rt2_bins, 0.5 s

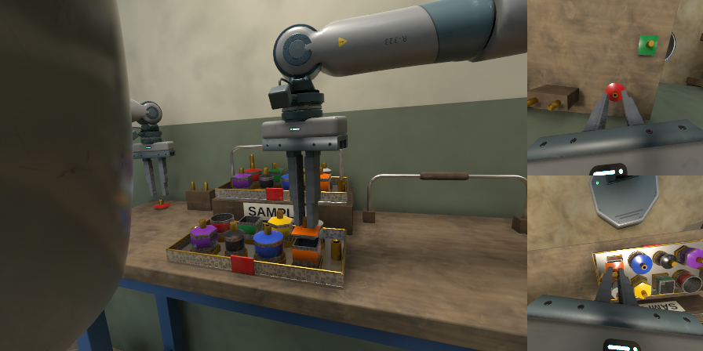R 433 -175 97, 0 -1 -100, 37 93 -1, 13. L 734 339 60, -1 0 -100, -15 99 0, 31. Camera 30 -207 256, 95 24 -20, 23 -97 -6

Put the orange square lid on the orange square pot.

0 128 128 128 129 128 128 255 128 128 128 128 128 128 192
